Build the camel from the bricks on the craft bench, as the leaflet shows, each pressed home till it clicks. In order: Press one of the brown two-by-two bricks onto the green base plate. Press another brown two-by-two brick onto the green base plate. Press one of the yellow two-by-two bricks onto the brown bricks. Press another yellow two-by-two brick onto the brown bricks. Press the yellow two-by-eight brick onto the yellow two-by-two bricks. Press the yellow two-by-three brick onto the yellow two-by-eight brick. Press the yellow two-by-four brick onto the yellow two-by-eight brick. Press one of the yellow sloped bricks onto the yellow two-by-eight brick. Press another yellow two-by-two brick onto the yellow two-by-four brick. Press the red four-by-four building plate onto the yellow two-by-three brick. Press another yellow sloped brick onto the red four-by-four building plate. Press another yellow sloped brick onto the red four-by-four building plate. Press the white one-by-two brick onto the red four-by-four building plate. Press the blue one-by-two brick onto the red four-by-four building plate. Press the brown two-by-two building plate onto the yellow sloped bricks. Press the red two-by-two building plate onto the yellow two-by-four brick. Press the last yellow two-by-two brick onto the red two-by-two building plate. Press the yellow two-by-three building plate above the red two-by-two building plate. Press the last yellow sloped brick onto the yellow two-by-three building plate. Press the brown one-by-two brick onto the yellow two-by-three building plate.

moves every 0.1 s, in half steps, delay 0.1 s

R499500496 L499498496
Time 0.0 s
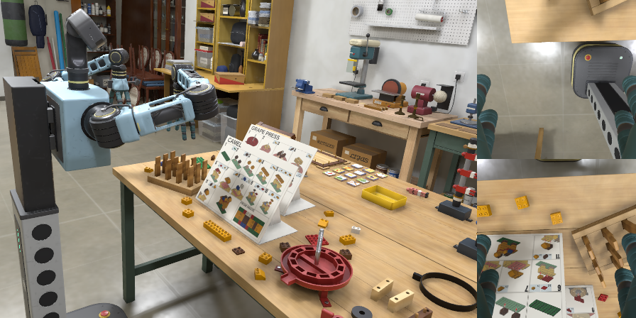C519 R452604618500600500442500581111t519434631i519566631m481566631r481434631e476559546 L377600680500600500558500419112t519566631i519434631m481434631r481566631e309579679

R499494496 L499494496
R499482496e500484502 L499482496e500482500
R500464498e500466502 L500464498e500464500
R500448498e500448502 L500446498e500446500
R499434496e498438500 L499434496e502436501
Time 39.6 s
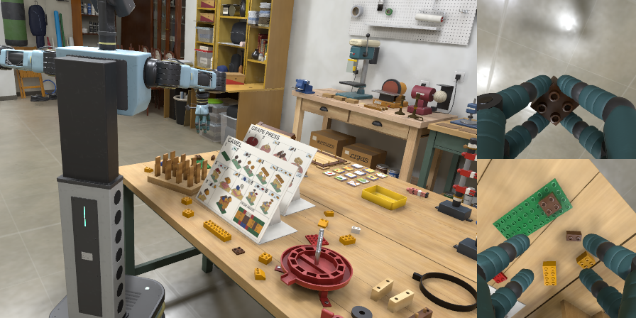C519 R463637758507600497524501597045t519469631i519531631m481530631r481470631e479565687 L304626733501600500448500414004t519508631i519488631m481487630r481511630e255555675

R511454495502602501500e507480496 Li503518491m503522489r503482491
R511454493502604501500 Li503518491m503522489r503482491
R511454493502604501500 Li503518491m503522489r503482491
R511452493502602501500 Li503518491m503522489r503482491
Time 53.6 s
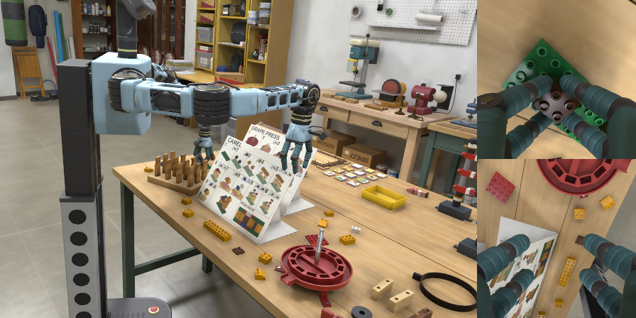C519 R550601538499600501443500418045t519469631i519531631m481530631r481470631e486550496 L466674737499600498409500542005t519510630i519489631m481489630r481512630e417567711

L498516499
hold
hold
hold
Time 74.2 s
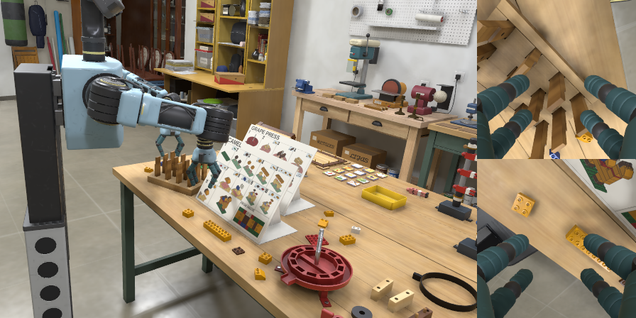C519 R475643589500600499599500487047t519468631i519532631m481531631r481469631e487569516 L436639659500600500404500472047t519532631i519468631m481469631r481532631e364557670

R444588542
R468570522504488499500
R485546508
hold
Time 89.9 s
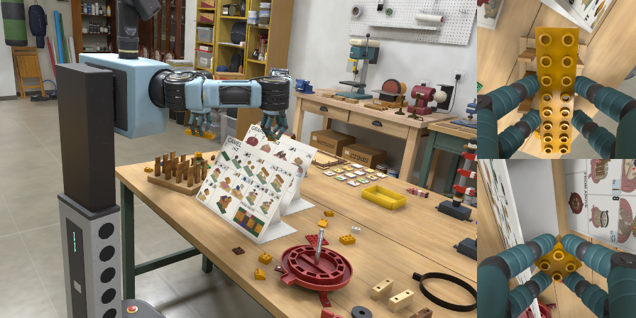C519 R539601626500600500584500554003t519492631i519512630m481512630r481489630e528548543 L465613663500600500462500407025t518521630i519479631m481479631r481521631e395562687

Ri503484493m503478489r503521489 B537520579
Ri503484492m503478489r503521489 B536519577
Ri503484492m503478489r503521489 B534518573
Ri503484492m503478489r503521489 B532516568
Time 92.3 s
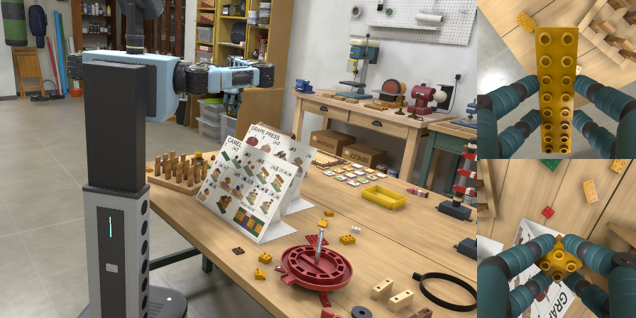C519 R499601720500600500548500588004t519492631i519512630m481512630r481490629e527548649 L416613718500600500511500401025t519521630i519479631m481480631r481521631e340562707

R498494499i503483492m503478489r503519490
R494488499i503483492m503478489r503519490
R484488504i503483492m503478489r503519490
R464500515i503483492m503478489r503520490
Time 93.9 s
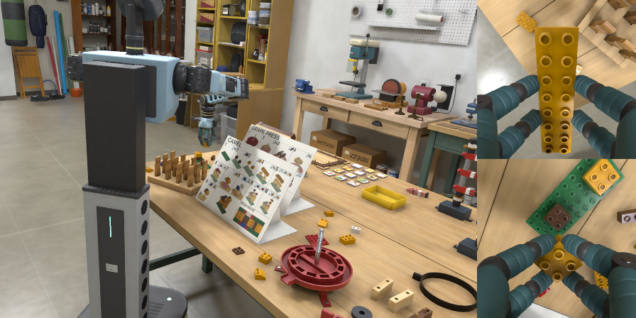C519 R468652736500600498539502592004t519492631i519513630m481512630r481490630e504568672 L416613718500600500511500401025t519521630i519479631m481480631r481521631e340563707

R486576503504498499500i503482491m503479489r503519490
R496544499i503482491m503479489r503519490
Ri503482491m503479489r503519490
R500506498i503482491m503479489r503519490
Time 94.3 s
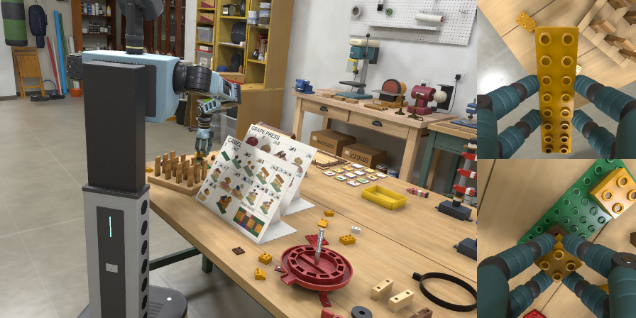C519 R466664737500600500538500592004t519492631i519512630m481512630r481490630e497575674 L416613718500600500511500401025t519521630i519479631m481480631r481521631e340562707

Ri503482492m503479490r503519491
Ri503482492m503479490r503519491
Rt498512494i503482491m503479489r503519490
R499504496500494502500i503482491m503479489r503519490
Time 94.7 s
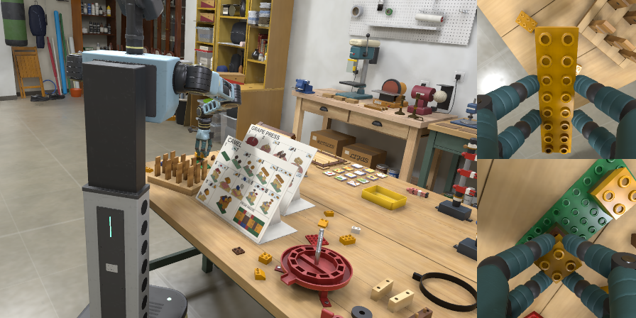C519 R466664737500600500538500592004t519492631i519513631m481512630r481489630e496576674 L416613718500600500511500401025t519521630i519479631m481480631r481521631e340562707

R499512496499488506500i503482491m503480489r503519490
R499516496499488506500i503482491m503480489r503519490 Lt500482494
R499518496i503482492m503480490r503519491
R499516496500496502500i503482491m503480490r503519490
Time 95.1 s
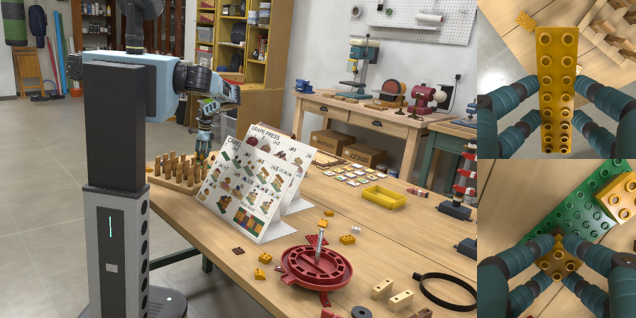C519 R466666737497600500533501594005t519491631i519512630m481512630r481490630e496577674 L416613718500600500511500401025t519521630i519479631m481480631r481521631e340562707

R499512496i503482491m503480490r503519490
R500508498i503482491m503480490r503519490
R500506498i503482491m503480490r503519490 Li500531484m500532483r500470486
R500508498i503482491m503480490r503519490
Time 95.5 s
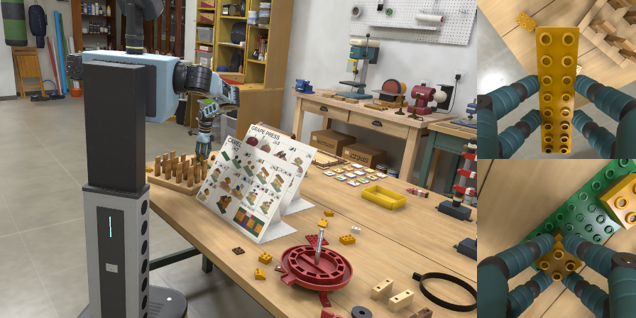C519 R466668737497600500532501595005t519491631i519512630m481511630r481489630e495578674 L416613718500600500511500401025t519521630i519480631m481480631r481521631e340562707

R500510498i503482491m503480490r503519490
R500512498i503482491m503480490r503519490
R499516496i503482491m503480490r503519490
R499514496i503482491m503481490r503519490
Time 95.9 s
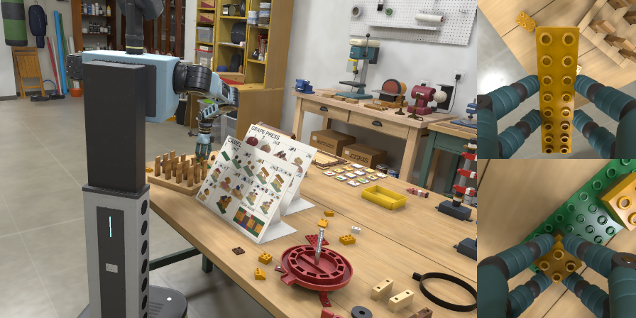C519 R466670737497600500532501595004t519491631i519512630m481512630r481489630e494579674 L416613718500600500511500401025t519521630i519480631m481480631r481521631e340562707

Ri503483492m503480491r503519491
Ri503482492m503480491r503519491
Ri503482492m503480491r503518491
Ri503482492m503480490r503518491
Ri503482492m503480490r503518491
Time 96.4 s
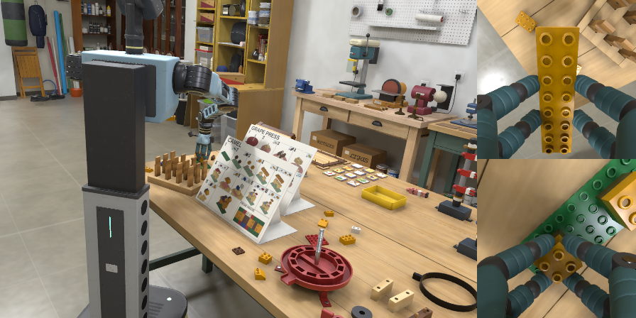C519 R466670737497600500532501595004t519492631i519512630m481512630r481490630e494580674 L416613718500600500511500401025t519521630i519480631m481480631r481521631e340562707

R499512496i503482492m503480491r503518491
R499516496i503482492m503480491r503518491
R499520496i503482492m503480491r503519491
R499520496t500514493m500481491r500518491
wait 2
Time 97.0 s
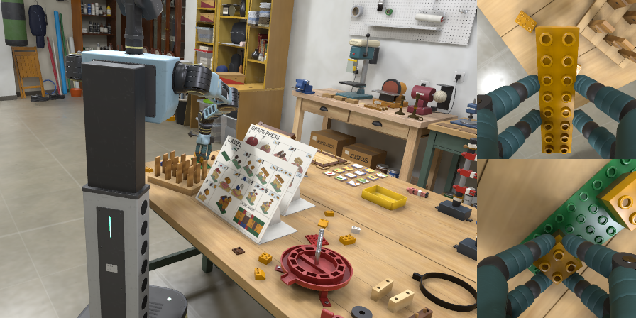C519 R466670737497600501532501595004t519492630i519512630m481512630r481490630e494580674 L416613718500600500511500401025t519521630i519480631m481480631r481521631e340562707

R499510496t499512495i500483493m500483493r500516493
R499502496t499505498i500492497m500492497r500507497
R499500496t500499500i500501500m500501500r500499500
Rt500497500i500503500m500503500r500498500
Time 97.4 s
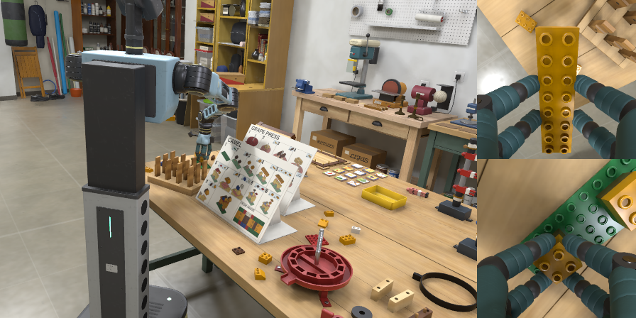C519 R466670737497600500532501595005t519491631i519513630m481512630r481489630e494580674 L416613718500600500511500401025t519521630i519480631m481480631r481521631e340562707

Rt500496500i500505500m500505500r500496500
R497498497t499484500i500514500m500514500r500486500
R497490497t499475499i500522500m500523500r500477500
R499478496t499481500i500516501m500518501r500483501
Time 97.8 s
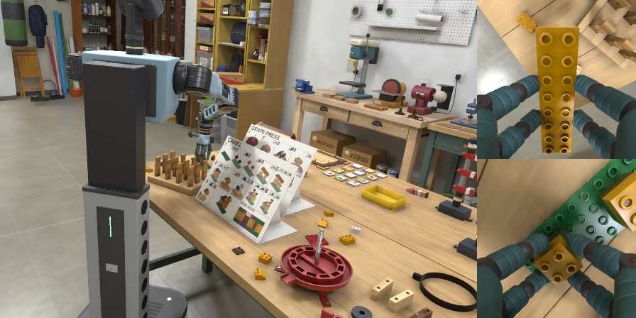C519 R466670737497600500532501595023t519481631i519521630m481521630r481481630e494580674 L416613718500600500511500401025t519521630i519480631m481480631r481521631e340562707

R504448493500498500500t500491501i500507501m500508501r500491501
R511418485500494500500t500500501m500500501e546454493
R527388467500480500500e575434478
R543368447500466498500i500499500e592422462
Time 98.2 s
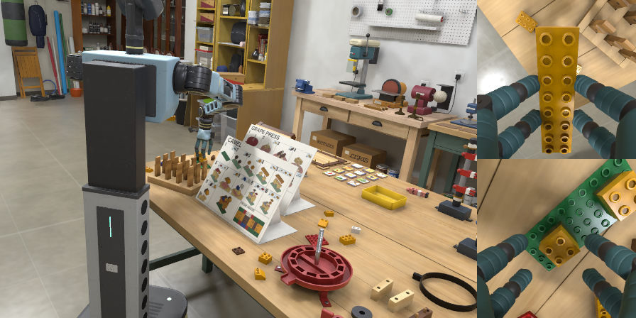C519 R466662736497600500530501595048t519468631i519532631m481533631r481468631e498576673 L416613718500600500511500401025t519521630i519480631m481480631r481521631e340562707

R557358431500450498500
R564354423500440498500
R567354418499434496500
R568354416499432496500
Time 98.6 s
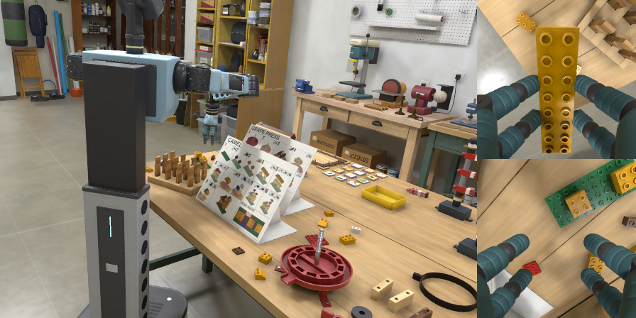C519 R475639726498600501504499600047t519469631i519532631m481532631r481468631e514564665 L416613718500600500511500401025t519521630i519480631m481480631r481521631e340562707

R570358413499436496500
R572370413497444497500
R568402416498458499500
R562436424498474499500
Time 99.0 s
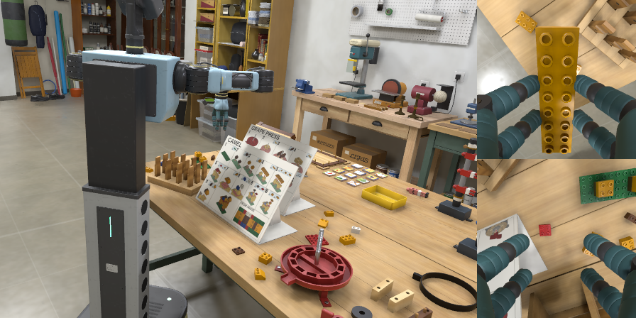C519 R487618712500600501471499596047t519469631i519532631m481532631r481468631e527554649 L416613718500600500511500401025t519521630i519480631m481480631r481521631e340562707

R544474444
R529498464498494499500
hold
hold
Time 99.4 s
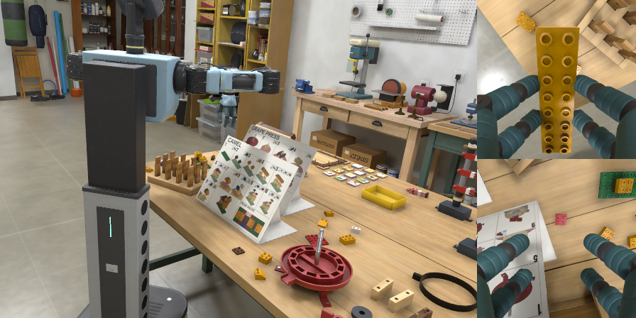C519 R494613704500600501463499593047t519469631i519532631m481532631r481468631e532553637 L416613718500600500511500401025t519521630i519480631m481480631r481521631e340562707

R499502496
hold
hold
hold
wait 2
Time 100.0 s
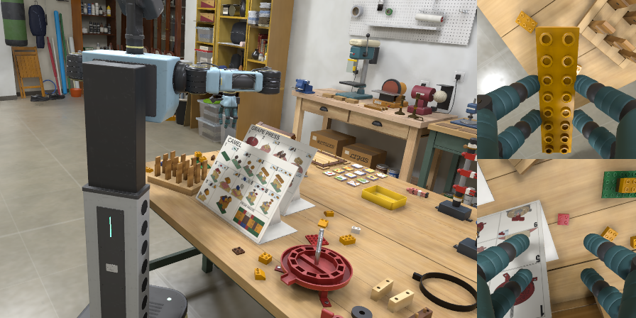C519 R495614703500600500462500593047t519469631i519532631m481532631r481468631e532553637 L416613718500600500511500401025t519521630i519480631m481480631r481521631e340562707

R494498499
hold
Re498492507 Le500500500
hold
hold
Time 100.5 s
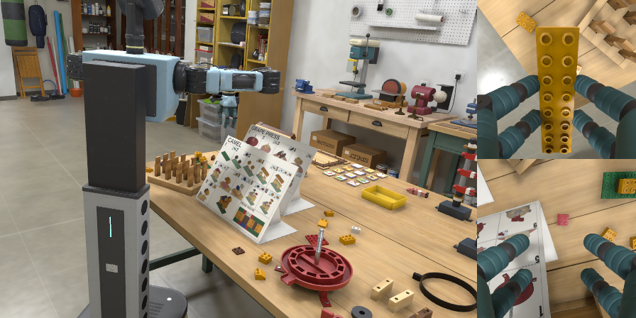C519 R494613704500600500462500593047t519469631i519532631m481532631r481468631e532553637 L416613718500600500511500401025t519521630i519480631m481480631r481521631e340562707

hold
hold
B500498497
B499493486
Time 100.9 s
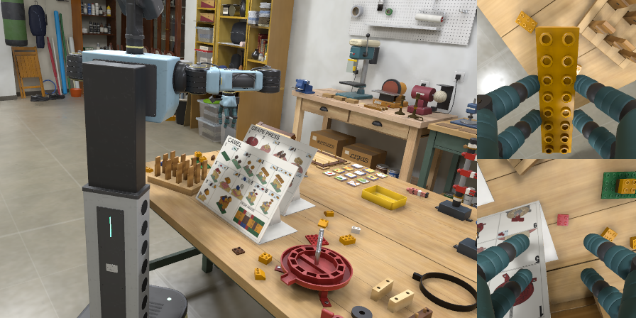C519 R494613704500600500462500593047t519469631i519532631m481532631r481468631e532552637 L416613718500600500511500401025t519521630i519480631m481480631r481521631e340562707

B498486469
B496478453
B495472441
B494468434
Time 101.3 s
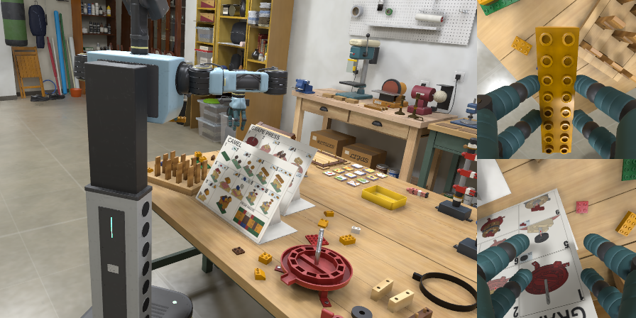C519 R509613692501600500472500596047t519469631i519532631m481532631r481468631e539552625 L433613714501600500500500400025t519521630i519480631m481480631r481521631e353562710

B494468433
B494470436
B495474444
B497479457
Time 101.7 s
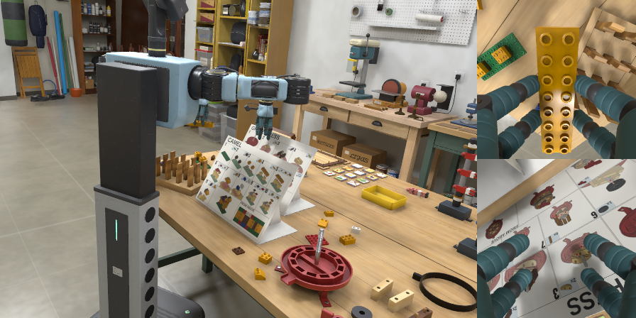C519 R537614663500600500492500600047t519469631i519532631m481532631r481468631e552552592 L467613700500600500481500402025t519521630i519480631m481480631r481521631e386562712

B498487473
B499494487
B501495488
B503489476
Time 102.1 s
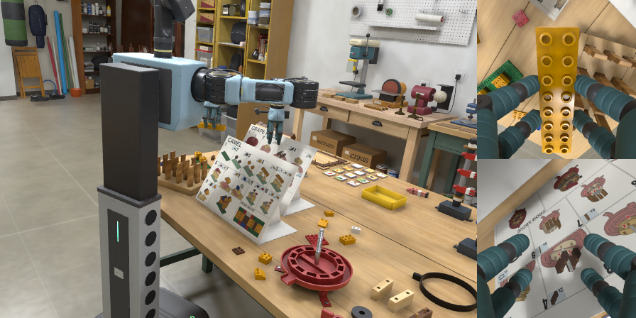C519 R545614652500600500499500600047t519469631i519532631m481532631r481468631e555552577 L477613694500600500474500404025t519521630i519480631m481480631r481521631e402562711

B504482459
B505475445
B506470436
B506468432
